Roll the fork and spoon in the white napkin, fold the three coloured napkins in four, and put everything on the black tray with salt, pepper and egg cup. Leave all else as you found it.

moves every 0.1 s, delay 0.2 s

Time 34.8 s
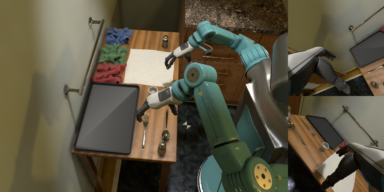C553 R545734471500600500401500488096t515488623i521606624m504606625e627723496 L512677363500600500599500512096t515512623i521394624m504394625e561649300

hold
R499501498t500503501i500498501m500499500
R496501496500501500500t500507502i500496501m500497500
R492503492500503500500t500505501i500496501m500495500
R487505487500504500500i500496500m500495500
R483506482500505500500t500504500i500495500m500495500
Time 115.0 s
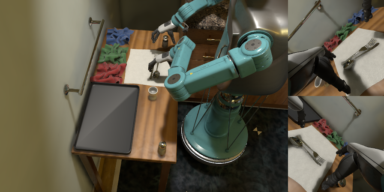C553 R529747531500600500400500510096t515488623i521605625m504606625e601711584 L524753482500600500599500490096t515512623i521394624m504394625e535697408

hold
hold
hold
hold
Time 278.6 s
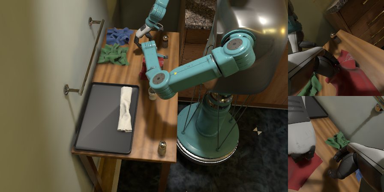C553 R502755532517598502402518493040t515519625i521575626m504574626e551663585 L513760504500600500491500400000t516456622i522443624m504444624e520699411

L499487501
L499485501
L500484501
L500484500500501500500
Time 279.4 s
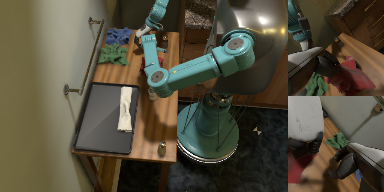C553 R502755532517598502402518493040t515519625i521575626m504574626e551663585 L513750504500600500490500401000t516456622i522443624m504444624e518694410

L500496500
hold
hold
hold
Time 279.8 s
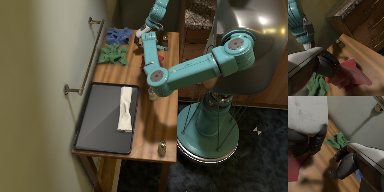C553 R502755532517598502402518493040t515519625i521575626m504574626e551663585 L513747504500600500490500401000t516456622i522443624m504444624e517693410

hold
R498499501500498501500 L500498500
R496497503500496501500 L499495499500499500500
R493495506499494502500 L498491498500499501500
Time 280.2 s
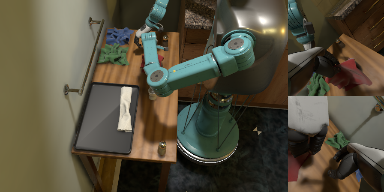C553 R502755532517598502402517492040t515519625i521575626m504574626e551663585 L513747504500600500490500401000t516456622i522443624m504444624e517693410

R490493507499491503500e507499507 L498489498501498502500
R487492509499488504500e509501509 L498487497501498502500
R486492510499486504500 L497485495500498502500e496490494
R486492508498485505500 L494485492500497502500e496489491
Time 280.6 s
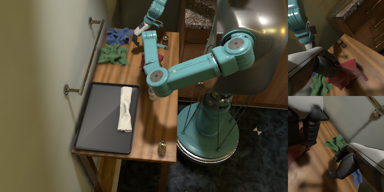C553 R498752534514599503403514482040t515519625i521575626m504574626e553662587 L512743503498600500492500400000t516456622i522443624m504444624e517692409

R487492505498486504500e503496503 L492487489500496502500
R489494502498486503500e502501502 L490490485500496503500
R490496499498486503500e501503501 L487492482500495504500
R491497498499487504500e500503500 L486493480500495504500
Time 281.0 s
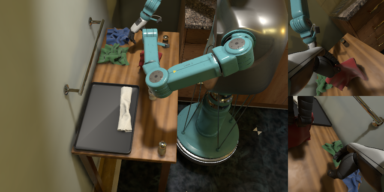C553 R492749537507600502408508462040t515519625i521575626m504574626e555661589 L509738500495600500497500400000t516456622i522443624m504444624e516688405

R491497498499487503500e498501498 L486493480500495504500
R492497498498488503500e498502498 L487494482500495504500
R492497498498490503500e502506501 L489495485500496503500
R495498499499492502500 L491497489499497502500
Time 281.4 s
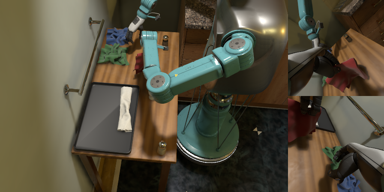C553 R488748537503600501417503445040t515519625i521575626m504574626e555661589 L503734491489599500504500400000t516456622i522443624m504444624e516685397

R497499500500495501500 L495498493499498501500
hold
R499500500500499500500 L499499499
hold
